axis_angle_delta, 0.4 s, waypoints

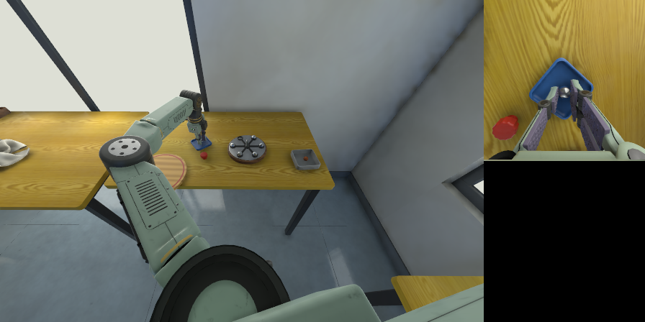R 922 31 30, 19 1 -98, 88 -45 17, 20. Base. Camera 233 -19 581, 65 -17 -74, -24 -97 0

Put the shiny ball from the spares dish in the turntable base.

position: -0.1 -0.7 3.4; rotation: -0.04 -0.78 -0.63 1.6; gripper: 1.5
base: 0.0 0.0 0.0
